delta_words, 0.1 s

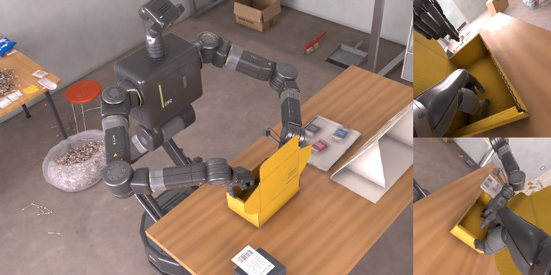R -32 1252 1114, 1 100 0, 64 0 76, 17, tips 15 24 124, 15 69 125, 6 45 79, -10 40 66, -22 39 59. L 91 1363 1212, -1 100 -1, 65 1 76, 8, tips 16 -31 124, 15 -63 126, 6 -44 74, -10 -40 66, -21 -39 60. Base. Camera 1381, -8 66 74, 99 11 0

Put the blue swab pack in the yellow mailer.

R near 1 tipaway 0 open 1t500500501i500500500m500499499r500500500l500500499 L left 1 down 8 away 2 tipaway 0 open 5t501504501i500500500m500500499r500500500l500500500 B500500500
